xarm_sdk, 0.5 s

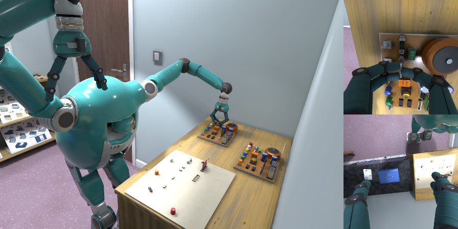R 330 -290 448, 0 0 -100, 0 100 0, 126, tips 0 -75 146, 12 74 147, -12 74 147. L 371 596 49, -6 -1 -100, 100 5 -6, 1, tips 0 9 130, 12 -9 130, -12 -8 131. Base. Camera 850 -575 624, -54 74 -40, 79 61 5
right.set_servo_cartesian([330.1, -290.4, 448.0, 180.0, 0.1, 179.9])
right.set_gripper_position(850)
right.move_thumb(0.0, -74.9, 145.6)
right.move_index(11.5, 73.6, 146.7)
right.move_middle(-11.5, 73.6, 146.7)
left.set_servo_cartesian([371.3, 596.2, 49.3, -176.4, 0.3, 93.0])
left.set_gripper_position(5)
left.move_thumb(0.0, 9.3, 129.6)
left.move_index(11.5, -8.9, 129.7)
left.move_middle(-11.5, -8.3, 130.6)
base.move(0.0, 0.0, 0.0)

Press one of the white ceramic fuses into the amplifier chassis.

right.set_servo_cartesian([329.9, -290.5, 448.1, 180.0, 0.1, 179.9])
left.set_servo_cartesian([371.1, 599.2, 43.9, -176.2, 0.0, 94.0])
left.set_gripper_position(0)
left.move_thumb(0.0, 6.8, 128.1)
left.move_index(11.5, -8.3, 129.1)
left.move_middle(-11.5, -5.2, 129.0)
